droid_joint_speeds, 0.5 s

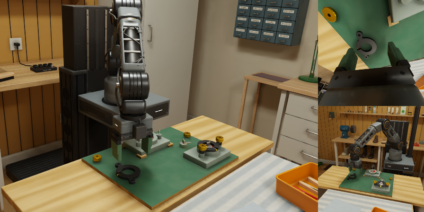R joints 37 40 85 0 56 -23, 479 -314 68, 0 1 -100, 25 97 1, 80. Torso joints 478. Base. Camera 1050 -854 482, -63 70 -33, 73 68 6

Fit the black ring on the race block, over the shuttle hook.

[0.03, 0.17, -0.16, -0.01, -0.01, 0.03, 0.15, 0.000, 0.000, 0.000, 0.000]
